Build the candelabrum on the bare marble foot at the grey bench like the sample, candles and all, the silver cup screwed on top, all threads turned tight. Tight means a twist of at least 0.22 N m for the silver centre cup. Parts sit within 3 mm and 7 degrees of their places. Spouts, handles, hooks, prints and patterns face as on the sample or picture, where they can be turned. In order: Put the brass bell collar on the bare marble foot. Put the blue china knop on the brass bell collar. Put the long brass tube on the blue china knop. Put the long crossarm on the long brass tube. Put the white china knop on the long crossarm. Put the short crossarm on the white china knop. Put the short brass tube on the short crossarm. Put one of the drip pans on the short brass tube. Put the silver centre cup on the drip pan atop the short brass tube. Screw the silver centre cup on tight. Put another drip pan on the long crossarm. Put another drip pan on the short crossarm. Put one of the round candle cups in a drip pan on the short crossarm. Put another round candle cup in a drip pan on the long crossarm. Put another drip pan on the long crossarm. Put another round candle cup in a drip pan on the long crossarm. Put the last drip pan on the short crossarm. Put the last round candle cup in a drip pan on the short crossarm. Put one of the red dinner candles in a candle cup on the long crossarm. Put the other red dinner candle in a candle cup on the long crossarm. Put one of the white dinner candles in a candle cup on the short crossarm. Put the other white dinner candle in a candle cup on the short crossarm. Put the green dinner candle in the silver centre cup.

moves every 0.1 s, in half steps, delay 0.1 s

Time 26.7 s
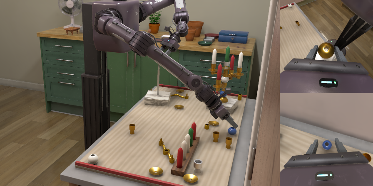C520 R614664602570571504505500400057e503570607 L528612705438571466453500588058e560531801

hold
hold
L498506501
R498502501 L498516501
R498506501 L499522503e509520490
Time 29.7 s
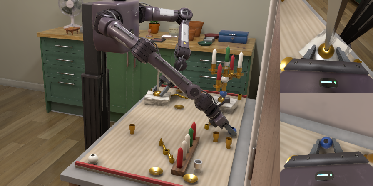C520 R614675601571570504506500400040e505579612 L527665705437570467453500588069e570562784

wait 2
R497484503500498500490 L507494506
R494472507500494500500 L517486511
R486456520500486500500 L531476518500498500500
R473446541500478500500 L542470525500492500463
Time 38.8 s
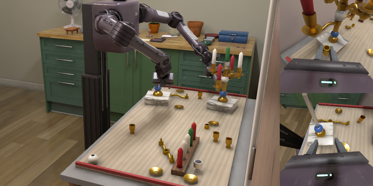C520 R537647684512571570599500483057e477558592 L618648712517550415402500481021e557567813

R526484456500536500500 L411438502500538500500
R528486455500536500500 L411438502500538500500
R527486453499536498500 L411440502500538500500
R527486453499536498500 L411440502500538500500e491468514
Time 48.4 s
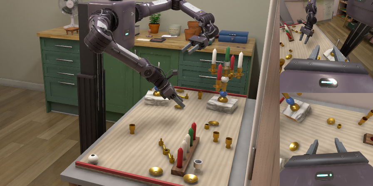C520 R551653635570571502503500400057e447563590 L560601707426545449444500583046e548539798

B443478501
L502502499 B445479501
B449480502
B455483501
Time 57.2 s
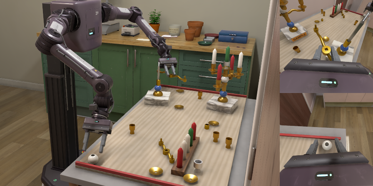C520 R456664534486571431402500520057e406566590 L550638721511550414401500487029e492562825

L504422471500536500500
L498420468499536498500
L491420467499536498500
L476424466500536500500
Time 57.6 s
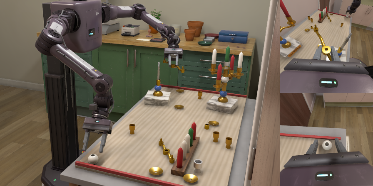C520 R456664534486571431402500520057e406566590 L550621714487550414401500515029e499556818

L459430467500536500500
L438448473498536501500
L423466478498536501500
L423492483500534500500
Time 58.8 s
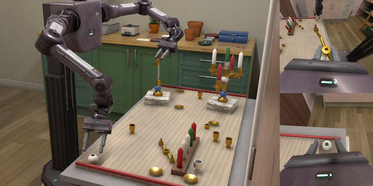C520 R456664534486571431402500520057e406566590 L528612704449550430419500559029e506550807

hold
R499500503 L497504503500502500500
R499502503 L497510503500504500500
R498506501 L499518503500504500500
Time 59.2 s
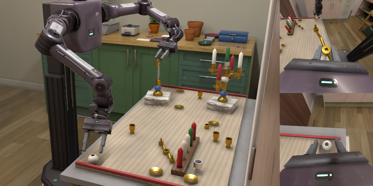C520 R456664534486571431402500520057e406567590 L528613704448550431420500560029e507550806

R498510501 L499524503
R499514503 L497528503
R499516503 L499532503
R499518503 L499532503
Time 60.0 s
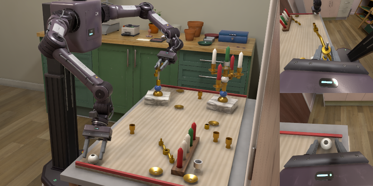C520 R456673534485571431402500521057e410570591 L528633704447550431421499561029e510557801

R501510504 L501554504
R499506503 L501536504499500498490
L501520504
R499498503 L501506504
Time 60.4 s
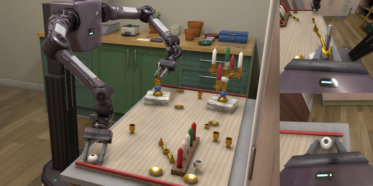C520 R456674534485571431402500521057e412571591 L528640704447550432421500561029e511560798

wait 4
L499498503
hold
hold
hold
R499498503500500500475 L499498503500500500513
hold
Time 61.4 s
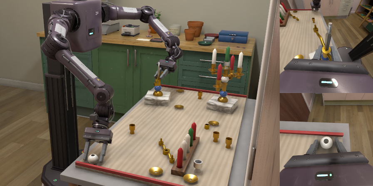C520 R456675534485571431402500521057e412571591 L528640704447550432421500561029e511560798

hold
hold
hold
hold
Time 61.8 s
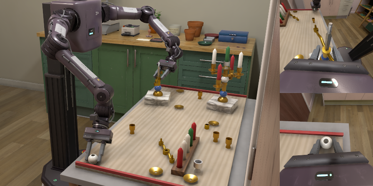C520 R456675534485571431402500521041e412571591 L528640704447550432421500561042e511560798

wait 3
L499500503
L497500503
hold
hold
R499486503 L504494509
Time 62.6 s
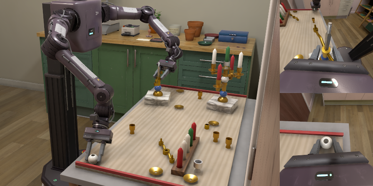C520 R456675534485571431402500521041e412571591 L528640704447550432421500561042e511560798

R500472506500498500500 L509486518
R509456524499490498500 L516474526
R521446543499480498500 L522468530500498500500
R535446563498472501500 L534470526501496497500
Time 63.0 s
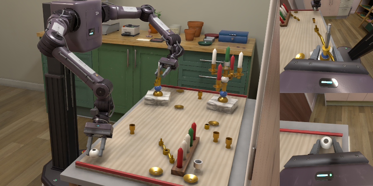C520 R459667539491571430401501513041e406566590 L531636709447550431421500561042e510557800

R546452579498466501500 L547478512503492497528
R553458587500464500500 L566488494505484496500
R553462587500464500500 L579498482509476495500
R554466589500464500500 L585510476510472494500
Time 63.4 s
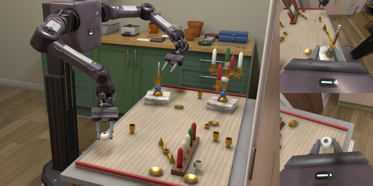C520 R470657557510571430401500486041e401563589 L545633708457554428414500551060e511557798

R554466589500464500500e510488498 L589518474512472493500
R552468589500466500500 L585526471513474495500
R554468589500466500500 L580530469511474496500
R552470589500464500500 L566532472509478495500
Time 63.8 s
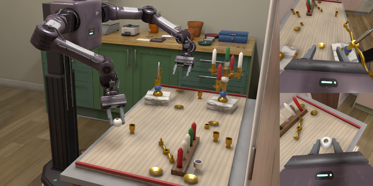C520 R482650576528571435408500460041e403561589 L565639701474562426406499533070e515561787

R553468591500464500500 L551530478507482495500
R551468594500464500500 L531524486506488498500
R549468593500466500500 L515516494504494499500
R549468593500466500500e542494503 L506508498
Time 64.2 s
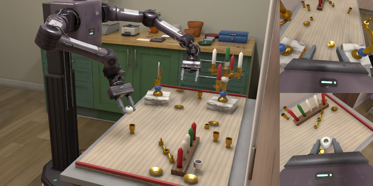C520 R495643599546571446424500435041e408561589 L573644697482566427403500524070e516565778

R547468593500466500500e545492504
R547468593500464500500e543492507
R545468594500464500500e544494509
R543466595502466499500e546492508 L496498501500498500500
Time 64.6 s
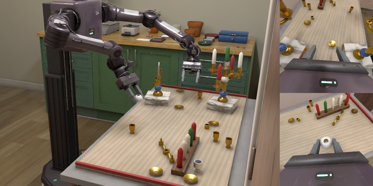C520 R506636619559571461445500417041e417559591 L573645697482566427403500524070e516565778

R540466596502466499500e547488512
R538466597499466498500
R538468599499466498500
R536468598500466500500
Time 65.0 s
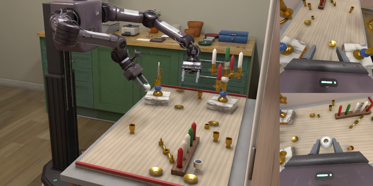C520 R514630638566570475465500406041e428557593 L573645697482566427403500523070e516565778

R532466599500464500500
R530466600500464500500
R528466601500466500500e553484527
R526466601500466500500e551482532
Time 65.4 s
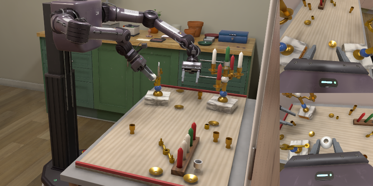C520 R522623660570571493491499400041e439555599 L573645697482566427403500523070e516565778

R525466602502466499500e548488529 L496498501
R520470602502466499500e544492530
R518468600500466500500e546488536
R516468601500466500500e549488539
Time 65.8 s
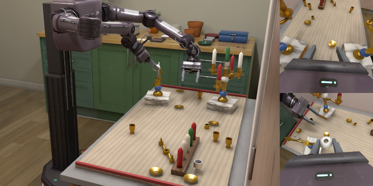C520 R528616685569571514520499402041e449552606 L573645697482566427403500524070e516565778

R514472602500470500500e550492545
R510476593502482499500e552494551
R504482578e549494554
R501488553
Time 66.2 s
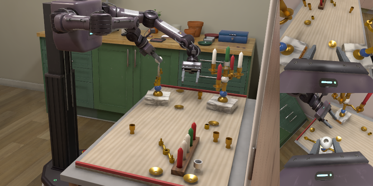C520 R531611704567571522531500405041e460549617 L573645698482566427403500523070e516565779

R499496530
R498500511
hold
hold
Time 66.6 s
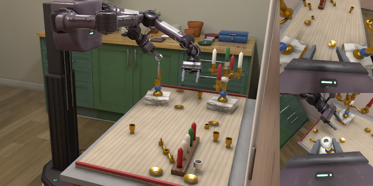C520 R531612707567571522531500405041e463549621 L573645697482566427403500523070e516565778

hold
hold
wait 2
R495498498 L495496498
hold
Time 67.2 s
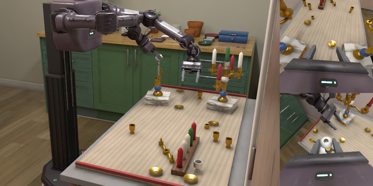C520 R531612707567571522531500405041e463549620 L573645697482566427403500523070e516565779

R497496497
hold
R497498499
R497504499
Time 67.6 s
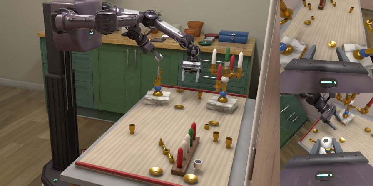C520 R531612707567571522531500405041e463549620 L573644697482566427403500523070e516565779

R497512499
R497520499
R497528499
R496530500
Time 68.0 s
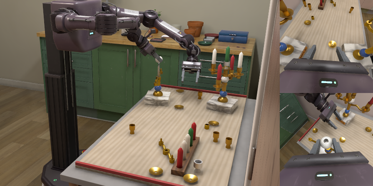C520 R531616707567571522531500405041e463552620 L573644697482566427403500523070e516565779

R496530500
R497534499
R496544500
R496554500
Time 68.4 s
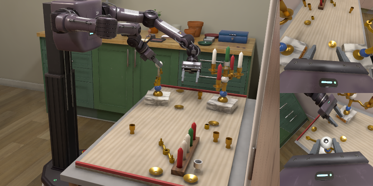C520 R531625706567571522531500405041e463556620 L573644697482566427403500523070e516565779

R496558500
R496550500
R496534500
R496516500
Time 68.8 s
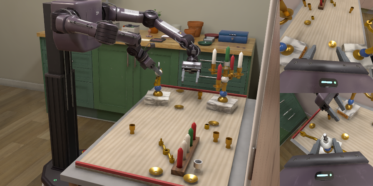C520 R531636706567571522531500405041e463562620 L573644697482566427403500523070e516565779

hold
hold
R496498500500500500513
hold
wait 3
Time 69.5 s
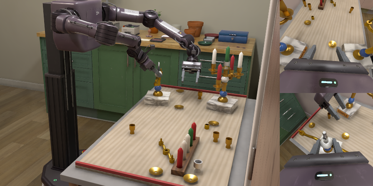C520 R531636706567571522531500405048e463562620 L573644697482566427403500523070e516565779

R497498499
hold
hold
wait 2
R488496496
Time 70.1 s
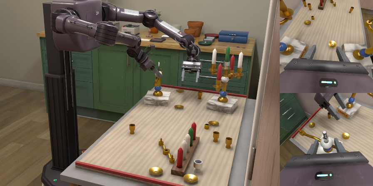C520 R531636706567571522531500405054e463562621 L573644697482566427403500523070e516565779

R476494492e495490491
R457492484
R442488477500500500492
R440486461500504500500
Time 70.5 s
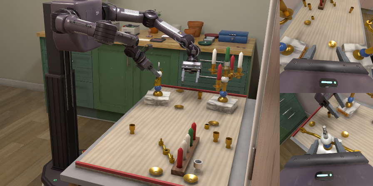C520 R524635704567571522531500405054e460560616 L573645697482566427403500523070e516565779

R447488441500510500500
R462490418500516500500
R475492402498520501500
R490496397498522501500
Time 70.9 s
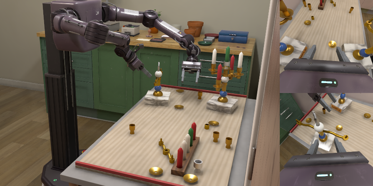C520 R514633690569571516522500402046e448558605 L573644697482566427403500523070e516565779

R498502396500522500500e434488457
R507504396500522500500
R513506396500524500500
R518508397500524500500
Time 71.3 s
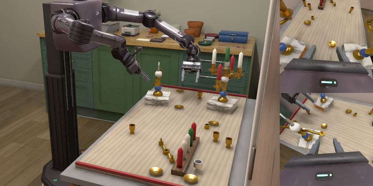C520 R515633664570571502503500400046e434557596 L573644697482566427403500523070e516565779

R518512398500522500500
R519514400500522500500
R521516400500524500500e477496492
R523518399500524500500
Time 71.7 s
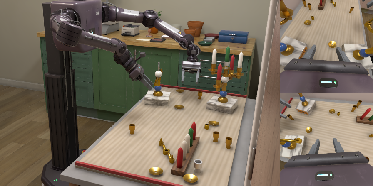C520 R519636644570571492488500401046e425557592 L573644697482566427403500523070e516565779

R524518401497524499500
R522522401498526501500
R522522401500526500500
R523524403499526498500
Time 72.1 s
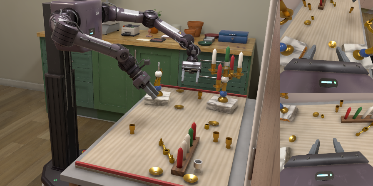C520 R524641621566571478469500405046e423558592 L573644697482566427403500523070e516565779

R520526402499526498500
R518528403500526500500
R516528404500526500500e524510508
R514528404500526500500e530508510
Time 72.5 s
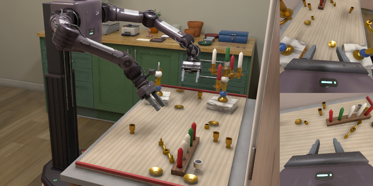C520 R529648599561571465451500413046e425561593 L573644697482566427403500523070e516565779

R514528402499526498500
R510532404499526498500
R506534405497526499500
R504536406500526500500
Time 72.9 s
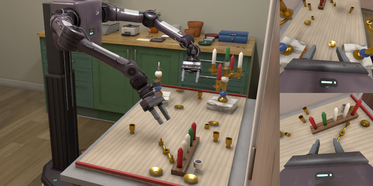C520 R532655577553571454434500425046e431565595 L573644697482566427403500523070e516565779

R503538409500524500500
R499536421500516500500
R497534437
R496526461497500499500
